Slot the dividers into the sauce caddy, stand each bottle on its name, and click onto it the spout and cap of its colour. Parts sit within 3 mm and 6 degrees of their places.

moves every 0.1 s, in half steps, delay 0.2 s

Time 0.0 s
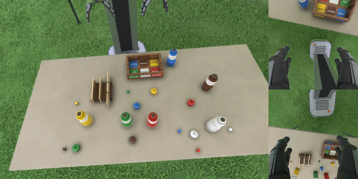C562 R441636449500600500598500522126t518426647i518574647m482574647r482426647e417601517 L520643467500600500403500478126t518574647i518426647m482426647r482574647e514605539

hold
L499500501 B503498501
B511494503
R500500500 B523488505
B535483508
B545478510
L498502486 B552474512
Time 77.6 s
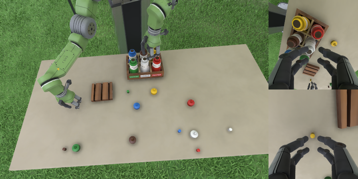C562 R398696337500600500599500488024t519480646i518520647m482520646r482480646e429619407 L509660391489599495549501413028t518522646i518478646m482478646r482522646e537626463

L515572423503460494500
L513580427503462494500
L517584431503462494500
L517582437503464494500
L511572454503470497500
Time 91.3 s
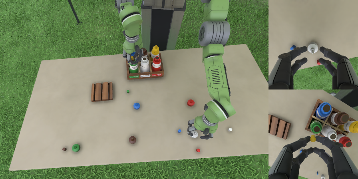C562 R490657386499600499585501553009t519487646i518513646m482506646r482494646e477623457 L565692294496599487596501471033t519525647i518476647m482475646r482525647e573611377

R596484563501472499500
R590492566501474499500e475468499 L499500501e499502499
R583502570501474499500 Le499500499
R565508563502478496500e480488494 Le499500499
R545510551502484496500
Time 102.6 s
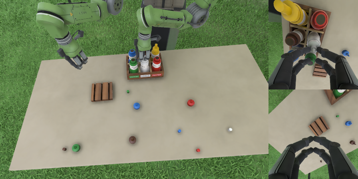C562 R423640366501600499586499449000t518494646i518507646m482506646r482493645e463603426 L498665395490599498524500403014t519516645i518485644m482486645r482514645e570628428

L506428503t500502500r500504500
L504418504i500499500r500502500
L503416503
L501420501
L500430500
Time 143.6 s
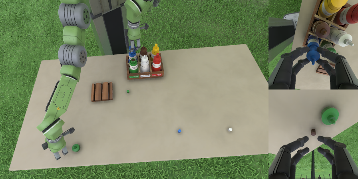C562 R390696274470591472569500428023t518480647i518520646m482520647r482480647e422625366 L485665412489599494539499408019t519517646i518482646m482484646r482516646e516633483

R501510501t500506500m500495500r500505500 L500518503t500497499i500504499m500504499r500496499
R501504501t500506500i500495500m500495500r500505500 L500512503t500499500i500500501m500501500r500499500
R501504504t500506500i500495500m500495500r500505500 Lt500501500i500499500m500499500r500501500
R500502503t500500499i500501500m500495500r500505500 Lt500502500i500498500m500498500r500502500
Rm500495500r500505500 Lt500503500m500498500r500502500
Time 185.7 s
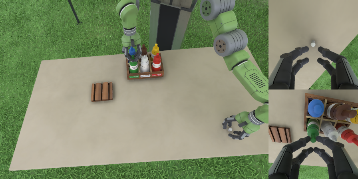C562 R487661390505598479597500523013t518486646i518515646m482508647r482493647e486633473 L608695297481598492539500408024t519520647i518480646m482480647r482520647e594622374

R500490503m500511499r500489499
R500484503t500503500i500498501m500496500r500504500
R500476503i500497501m500495500r500505500
R500474503m500495500r500505500
R500482503t500505500i500495500m500494500r500506500
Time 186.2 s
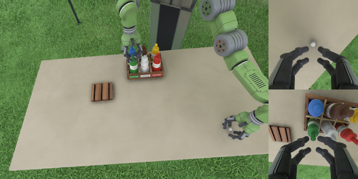C562 R487658390505598479597500523019t518483647i518518646m482513647r482487647e486632473 L608695297481598492539500408024t519520647i518480646m482480647r482520647e594622374

R500490503t500505500i500494500m500495500r500505500
R499494501
R499496501t500505500i500494500
Rt500505500i500494500
R500502503t500505500i500494500
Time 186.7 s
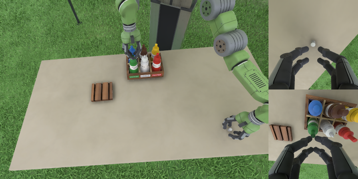C562 R487655390505598479597500523005t518491646i518511647m482507648r482493648e486630472 L608695297481598492539500408024t519520647i518480646m482480647r482520647e594622374

R500506503t500501500i500497499m500495498r500505498
R500508503t500504498i500492497m500490496r500510496
R500514503t500503498i500494497m500492497r500507497
R500522503t500504498m500490496r500510496
R498530504t500505498i500492497m500489496r500512496
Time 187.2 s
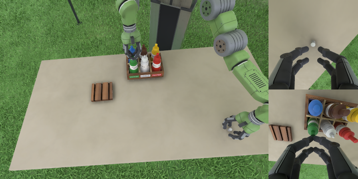C562 R487656390505598479597500523000t518494647i518507647m482506648r482494648e486630472 L608695297481598492539500408024t519520647i518480646m482480647r482520647e594622374

R497538503t500506498i500491497m500487495r500513495
R499538501
R499536501i500490497
R499516501
R497496503501500499500
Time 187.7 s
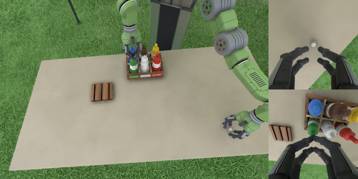C562 R487657390504598478597501523000t518494646i518508646m482506648r482495648e486631471 L609695298481598492539500408024t519520647i518480646m482480647r482520647e594622374

R497482503503504500500e500478500 Le500502500
R497472508506508500500
R497478517516514502500m500490495r500510495
R497494523521518502500i500492496
R497512517523520503500t500499499i500498498m500496496r500503496
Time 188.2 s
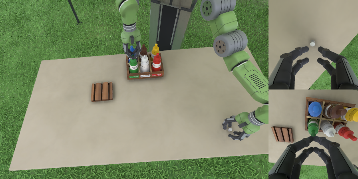C562 R487654391503599483598500519000t518495646i518507647m482506648r482495648e486627471 L608695297481598492539500408024t519520647i518480646m482480647r482520647e594623374

R497526511521518502500t500489500i500509499m500509498r500491498
R497520506513512502500t500482500i500517500m500517499r500482499
R498508504t500483501i500517501m500518500r500482500
R498500504500500500500t500490500
Rr500494500
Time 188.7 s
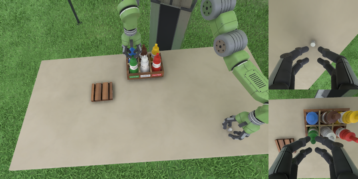C562 R486657394499600500600501505018t518482646i518516646m482515646r482485646e486621467 L608695297481598492539500408024t519520647i518480646m482480647r482520647e594623374

Rm500502500
R500502503
R500514503e500506503
R500528503e500510506
R500536503e500512506
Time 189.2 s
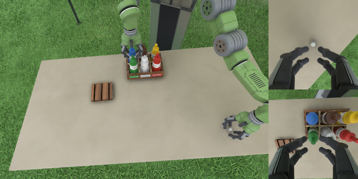C562 R486657394500600500600500505032t518476646i518524647m482524646r482475646e486621467 L609695297481598492539500408024t519520647i518480646m482480647r482520647e594623374

R500538503e500514506
R500536503499498499500e500520503 Le503492497
R500532503t500502500i500497500m500497500r500502500
R499522501t500504500i500495500m500495500r500505500
R499512501t500504500i500495500
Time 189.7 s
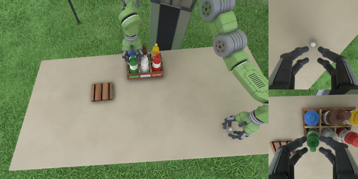C562 R486667394500600500600500506032t518476646i518524647m482524646r482475646e486625469 L608695297481598492539500408024t519520647i518480646m482480647r482520647e593623374

R500504503t500504500i500495500m500495500r500505500
R500502503t500504500i500495500m500495500r500505500
Rt500504500i500495500m500495500r500505500
R499502501t500499500i500499500m500495500r500502500
Rt500502499i500496498m500497499r500503499
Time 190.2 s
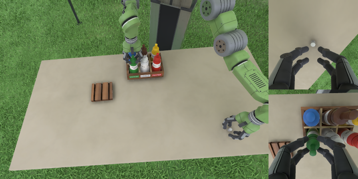C562 R486669394500600500600500506021t518481647i518518647m482518647r482481647e486627469 L608695297481598492539500408024t519520647i518480646m482480647r482520647e594622374

Rt500508497i500487495m500489496r500511496
Rt500515495i500480492m500483492r500519492
R498496504t500511496i500484494m500487494r500515494
R498492504r500513495
R499488501m500488495
Rt499511496i500483493m500486494r500515494
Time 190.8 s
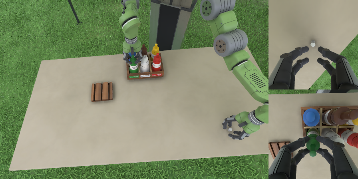C562 R486670394500600500600500506016t519483646i518516646m482514646r482484646e486627469 L608695297481598492539500408024t519520647i518480646m482480647r482520647e594622374

R500494503t499512495i500481492m500484493r500517492
Rt499513494i500479491m500482492r500519491
hold
Rr500518492
hold
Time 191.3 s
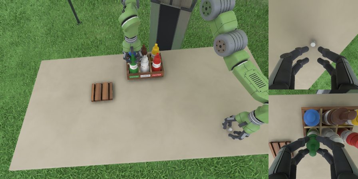C562 R486668394500600500600500506016t519484646i518515646m482514645r482485645e486626469 L608695297481598492539500408024t519520647i518480646m482480647r482520647e594622374

hold
R497500503501500499500
R496502501504500499500
R496504501
R499506501t500510497i500484494m500486495r500514495
R500506503t500503499i500494498m500495498r500505498
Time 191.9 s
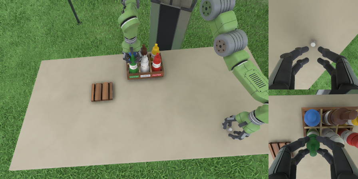C562 R486669394501600502600499506016t519484645i518515646m482514645r482485645e486626468 L608695297481598492539500408024t519520647i518480646m482480647r482520647e594622374

R500502503t500499500i500501500m500501500r500499500
Rt500499500r500499500
R500504503t500499500i500502500m500502500r500499500
Rt500498500i500502500m500502500r500499500
R500496503t499495500i500506500m500507500r500495500
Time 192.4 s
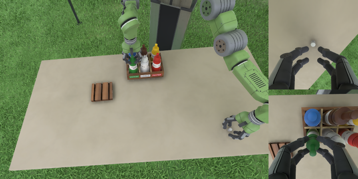C562 R486670394501600501600499506020t519481646i518517646m482516646r482483646e486627468 L608695297481598492539500408024t519520647i518480646m482480647r482520647e594622374

R500472503t499494500i500507500m500509501r500493500
R498448504t499494500r500492501
R498436504t500498500i500503500m500504500r500496500
R498442504m500501500
R500462503r500501500
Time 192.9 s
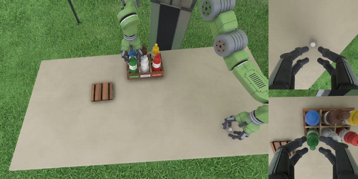C562 R486663394501600501600499506034t518475646i518524646m482524646r482476646e486624468 L608695297481598492539500408024t519520647i518480646m482480647r482520647e594622374

hold
hold
hold
R495492477500504500500 L501514504
R491486453500506500500 L501528507t500497500i500503500m500503500r500497500
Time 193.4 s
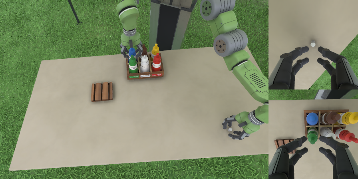C562 R486657394501600502600499506034t519475646i518525646m482525646r482476646e486618467 L608695297481598492539500408024t519520647i518480646m482480647r482520647e594622374

R483488439500508500500 L501528507t500495500i500505500m500505500r500495500
R473494443500510500500 L500518503t500495500r500495500
R454498455499514499500 L500508500t500495500i500505500m500505500r500495500
R440500472497516500500 L499504501t500495500i500505500m500505500r500495500
R421500489497518500500 L498500504t500495500i500505500m500505500r500495500
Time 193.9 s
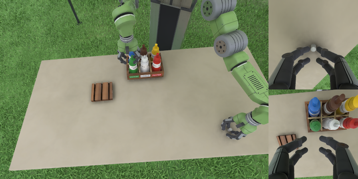C562 R481655382501600503600499499034t519475646i518525646m482525646r482476646e485616455 L609701298481598492539500408015t519515647i518484647m482484647r482516647e594623374

R405498505499520501500 Lt500500499i500499500m500505500r500494500
R393496516499524501500 L498500504t500501499i500499499m500505500r500494500
R389496520500528503500 L500502503m500505500r500494500
R386494520500530503500 L499502501m500505500r500495500
R385494518500532503500 Lt500498499i500504499m500503498r500497498
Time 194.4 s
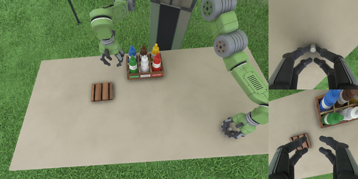C562 R459655380502600501598499481034t519475646i518525646m482525646r482476646e479616450 L609702298481598492539500408013t519514646i518484647m482491647r482509647e594623374

R386494520501532501500e459484483 Lt500494498i500510497m500507496r500492496e500500497
R389496520501530501500e457480483 L500494503t500492497i500512496m500509495r500490494
R409494515499526501500 L496476507t500493498i500510497r500491496
R433496511499520501500 L484460512
R463496508500512503500 L464448520
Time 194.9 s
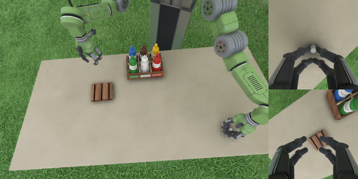C562 R430654385502600502589499455034t519475646i518525646m482525646r482476646e469613447 L609701298481598492539500408010t519513646i518487646m482494646r482505646e594623373

L443442530501502501500
L423442540501504501500
L410444544
L403450548501504501500
L400454548501504501500
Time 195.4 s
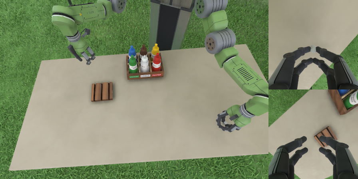C562 R423653385501600502586500448034t519475646i518525646m482525646r482476646e465613445 L596688304481598492538500407009t519512646i518487646m482494646r482505646e587628382

L398458550501504501500
Re500490500 L398460550501504501500e478508523
L398462553501504501500
L400468554500504500500
L398470555501504501500
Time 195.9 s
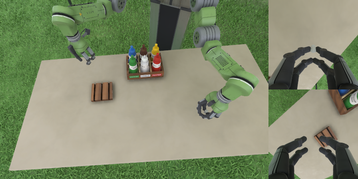C562 R423653385501600502586500449034t519475646i518525646m482525646r482476646e466612445 L570677316481598493535500406009t519512646i518487646m482494646r482505646e577632395

L397470557501504501500
L398470555501504501500
L400470554501504501500
L401468555501504501500
L404466558501504501500
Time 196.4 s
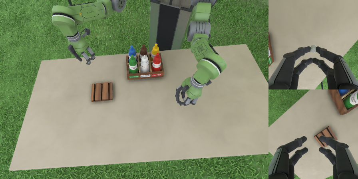C562 R423653385501600502586500449034t519475646i518525646m482525646r482476646e466611445 L544669330481598493532499405009t519512646i518487646m482494646r482505646e570634406

L411464566501504501500
L417466576501504501500
L428466587501504501500
L441464595500504503500
L449466601501504501500
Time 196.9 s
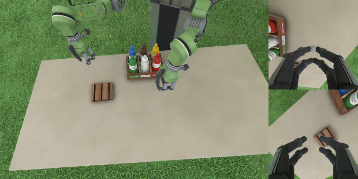C562 R423653385501600502586500449034t519475646i518525646m482525646r482476646e466611445 L521661347481598494529499404009t519512646i518487646m482494646r482505646e565633412

L455468604501504501500
R501498501 L456472605501504501500
L456478605501504501500
L456490605503504500500
L458498601503504500500
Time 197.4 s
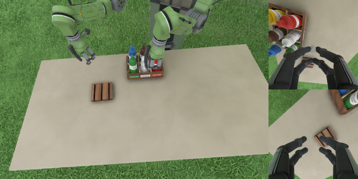C562 R423653386501600502586500449034t519475646i518525646m482525646r482476646e466611445 L508652373480598493526499404009t519512646i518487646m482494646r482505646e568631422

L465508585503504500500
L474512563
L486510535501502501500
hold
hold
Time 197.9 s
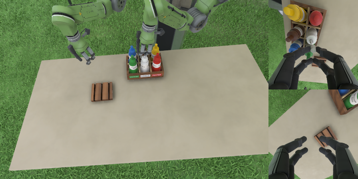C562 R423653386501600502586500449034t519475646i518525646m482525646r482476646e466611445 L499653394480598495524500403009t519512646i518487646m482494646r482505646e570632426

hold
hold
hold
R503498500 L504500502
hold
hold
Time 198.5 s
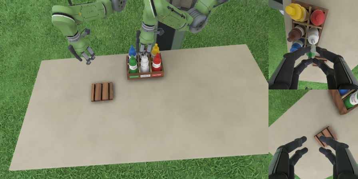C562 R423653386501600502586500449034t519475646i518525646m482525646r482476646e466611445 L498653394479598495524500403009t519512646i518487646m482494646r482505646e570633426

R504498502
hold
R500498503t500497500i500504500m500504500r500496500 L501500501
R488492511500504500500t500491500i500509500m500509500r500490500 L501508501
R475488523500510500500t500486500i500514500m500515500r500485500 L501518504500500497500
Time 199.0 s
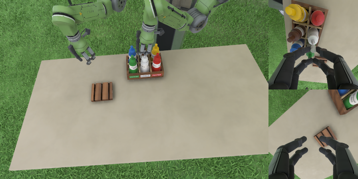C562 R424653385501600502586500449034t519475646i518525646m482525646r482476646e466611445 L499654394479598495524500403009t519512646i518487646m482494646r482505646e570633426

R464482532499514499500t500483500i500517500m500518500r500482500 L501522504
R458480537499514499500t500485500i500516500m500516500r500484500 L501520501e506506503
R461480534500512500500 L501518501e508506503
R471486528501510501500 L501518501t500495498i500507497m500506497r500494497e508506503
R485492514 L501514501t500498499i500502499m500502499r500498499e504506502
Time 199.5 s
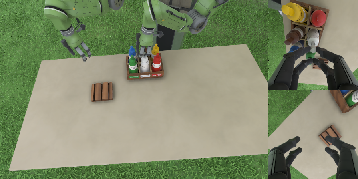C562 R415650392502600501581499441073t519455646i518544647m482544646r482456647e463609447 L499658394481598495523500403009t519512646i518487646m482494646r482505646e571635427

L503508500t500501500i500499500m500499500r500501500e504502502
R501498501 L503502500t500501500i500499500m500499500r500501500
Lt500502500i500498500m500498500r500502500
L501496501t500503500i500498500m500498500r500502500
L501494501t500506500i500494500m500492500r500507500
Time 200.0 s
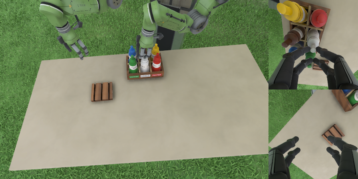C562 R412648394501600501579500438079t519453646i518547647m482547646r482453646e462608448 L499661394481598495523500403013t519514646i518485646m482492646r482507646e572636427

L501490501i500495500m500490500r500511500
L501484501t500497500i500503500m500502500r500497500
L503478503t500495500i500505500m500503501r500496501
L503476503i500505500m500503500r500496500
L503484503t500495500i500505500m500504500r500495500
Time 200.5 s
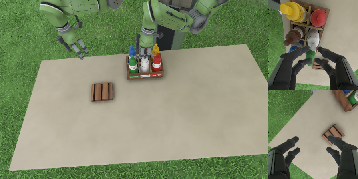C562 R412649394501600501579500438079t519453646i518547647m482547646r482453646e462608448 L499658394481598495524500403019t519517646i518482647m482486646r482513646e571635427

L501490501t500495500i500505500m500505500r500495500
Li500505500m500504500e510482505
L501496501t500495500i500505500m500505500
L503500500t500495500i500505500m500504500
L503502500i500505500r500498499
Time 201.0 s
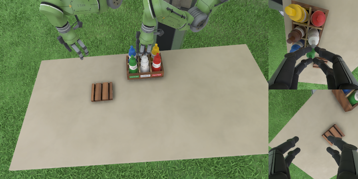C562 R412649394501600501579500438079t519453646i518547647m482547646r482453646e462608448 L499655395481598495524500403004t519510646i518489647m482492647r482506647e571632427

L501504501t500499499i500502499m500503498r500496498
L501508501t500495498i500508497m500509496r500490496
L501514501t500493497i500511495m500512494r500487494
R503498500500502500500 L501520501t500496498i500506497m500508497r500490496
L504532502t500494498i500509497m500510496r500489496
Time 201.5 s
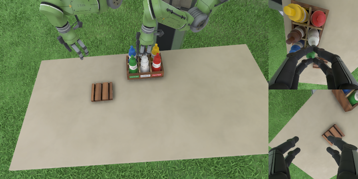C562 R412648394501600501579500438079t519453646i518547647m482547646r482453646e462608448 L499656395481598495523500403000t519506646i518493646m482493647r482505647e571633427

L503540500i500509497
L503540500r500489495
L503536500
R497502497 L503518500
L503496497503502500500
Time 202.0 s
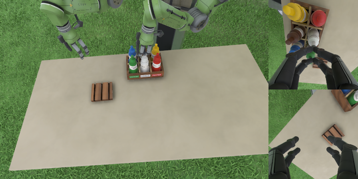C562 R413648395501600501578500438079t519453646i518547647m482547646r482453646e462608448 L499657395480598494524499403000t518506646i518492646m482493647r482505647e571634427

L503480492501508501500
L506468483500516500500t500495498i500508497
L512472469499528499500t500507500i500496499m500498499r500502499
L515484455500536497500t500527502i500475502m500476502r500526502
L516496444502538496500t500536501i500461501m500461500r500541500
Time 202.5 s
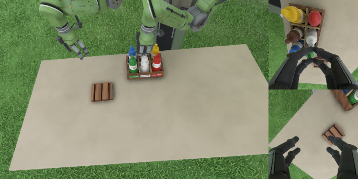C562 R412649394501600502578500438079t519453646i518547647m482547646r482453646e462608448 L499653392482598497516500401000t519505646i518493647m482493647r482505647e570630426

L516504438500538494500t500535499i500463500m500463499r500539499
L516510435497540494500t500521498m500476498
L517512434497540494500r500511498
L519510435497538494500
L520510437497538494500
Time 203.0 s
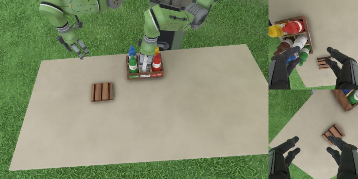C562 R412648394501600501578500438079t519453646i518547647m482547646r482453646e462608448 L503654377487599503481501402076t519547647i518454647m482455647r482545647e566623422

L519506438496540496500
L520502437496540496500
L521500438494538494500
L521496441493538496500
L523492443493540496500
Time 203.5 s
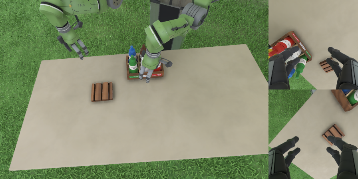C562 R412648394501600501578500438079t519453646i518547647m482547646r482453646e462608448 L508656360493600505448501414080t519548646i518452646m482452647r482547646e561617413

L525486445494540497500
L527482450494538497500
L527478453493538496500e492484472
L527478455493538496500e491490473
L524478461494534497500
